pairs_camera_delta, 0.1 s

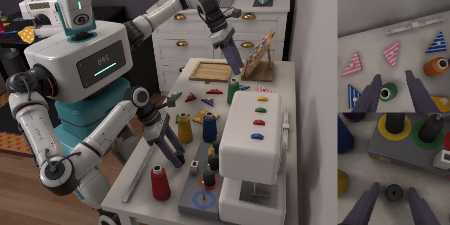R 35 148 987, 51 75 42, -19 58 -80, 56. L 264 -168 1121, 48 80 35, -41 56 -72, 46. Base. Camera 703, -11 -82 -56

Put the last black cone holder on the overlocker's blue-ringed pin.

R: position x=+0 y=+0 z=+0 grip=-28 | L: position x=+0 y=+0 z=+0 | base forward=+0 left=+0 turn_left=+0.0
